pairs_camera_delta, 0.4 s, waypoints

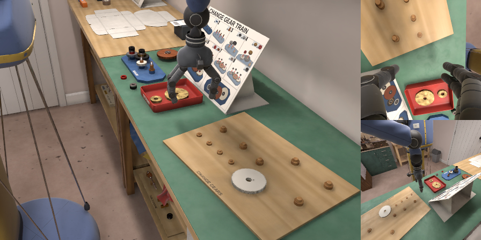R 42 -84 1238, -2 84 55, -99 5 -12, 106, tips 0 -65 177, 15 63 178, -15 63 178. Base. Camera 1571, 1 -84 -54

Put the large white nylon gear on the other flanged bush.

position x=+65 y=+72 z=-111 rotation rx=-0.6 ry=+10.5 rz=+6.4 grip=+1 thumb thumb_x=+0 thumb_y=+0 thumb_z=+0 index index_x=+0 index_y=+1 index_z=+0 middle middle_x=+0 middle_y=+0 middle_z=+0 | base forward=+0 left=+0 turn_left=+0.0
